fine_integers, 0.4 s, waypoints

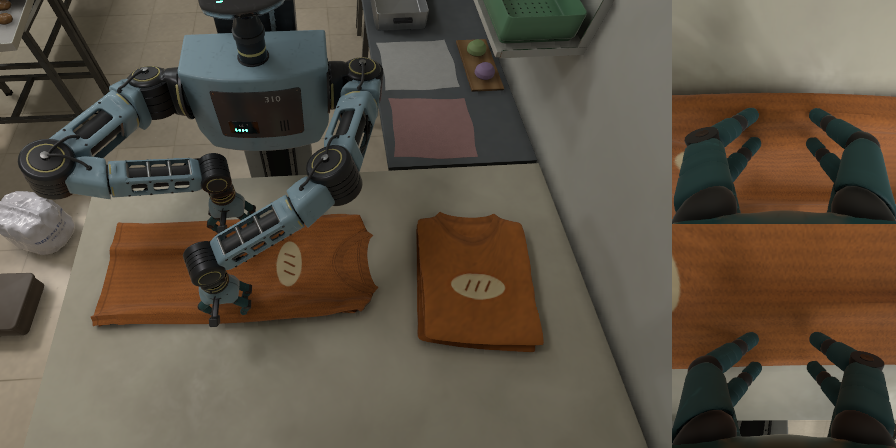R 257 -100 42, 0 1 -100, -1 -100 -1, 52, tips 19 -34 131, 19 34 131, -19 34 131, -19 -34 131. L 475 -101 42, 0 1 -100, -1 -100 -1, 52, tips 19 34 131, 19 -34 131, -19 -34 131, -19 34 131. Base. Camera 855 129 1023, -51 3 -86, 6 100 0
25679,-10003,4210,-31361,97,29,5215,1869,-3397,13126,1857,3437,13077,-1857,3437,13110,-1857,-3393,13076,47504,-10104,4211,-31349,230,68,5212,1871,3394,13122,1857,-3438,13113,-1857,-3441,13117,-1857,3397,13123,0,0,0

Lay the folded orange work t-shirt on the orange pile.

25718,-10051,1595,-31353,99,14,5257,1832,-3439,13080,1857,3437,13083,-1857,3414,13112,-1857,-3358,13072,47746,-10121,1659,-31362,226,47,5212,1871,3455,13108,1857,-3446,13118,-1857,-3432,13124,-1857,3388,13130,-22,-22,-4
